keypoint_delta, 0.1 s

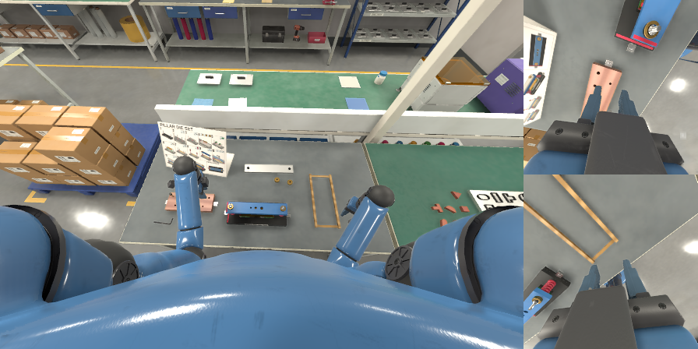R 382 748 221, 0 100 0, 82 0 -57, 45. L -272 747 334, 1 100 -1, 10 -1 -100, 34. Base. Head 0 60. Camera 928, 0 87 50, 100 0 0

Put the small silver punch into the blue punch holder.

R500500500 L442503512500500502496499501 B500500500
